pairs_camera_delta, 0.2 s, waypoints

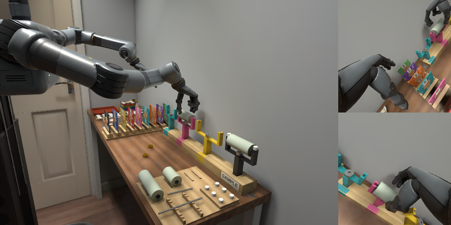R 84 -11 1052, -2 96 29, 87 -13 47, 53, tips 17 11 124, 27 81 125, 6 82 125, -13 40 66. L -139 -161 1294, -1 96 29, -99 3 -16, 96, tips 17 13 122, 29 -106 123, 6 -107 125, -18 -107 121. Base. Camera 476, 2 -96 -29

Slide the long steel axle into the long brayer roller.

R: position x=+0 y=-6 z=-2 rotation rx=+0.0 ry=-0.2 rz=-0.1 thumb thumb_x=+0 thumb_y=+0 thumb_z=+0 index index_x=+0 index_y=+0 index_z=+0 middle middle_x=+0 middle_y=+0 middle_z=+0 ring ring_x=+0 ring_y=+0 ring_z=-1 | L: position x=+0 y=+0 z=+0 | base forward=+0 left=+0 turn_left=+0.0
